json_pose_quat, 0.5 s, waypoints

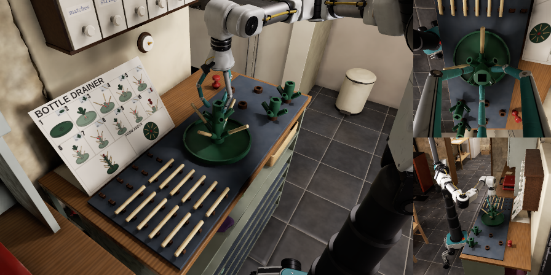R 473 -288 179, 1 -1 -100, 65 -76 1, 52, tips 0 -32 200, 28 16 200, -28 16 199. Camera 333 480 723, 17 -73 -66, -97 -23 0
{"arm": {"position": [0.473, -0.288, 0.179], "rotation": [0.007, 0.939, 0.344, 0.003], "gripper": 0.052, "thumb": [0.000, -0.032, 0.200], "index": [0.028, 0.016, 0.200], "middle": [-0.028, 0.016, 0.199]}}

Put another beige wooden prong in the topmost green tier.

{"arm": {"position": [0.521, -0.208, 0.240], "rotation": [0.005, 0.914, 0.405, 0.000], "gripper": 0.051, "middle": [-0.029, 0.016, 0.199]}}
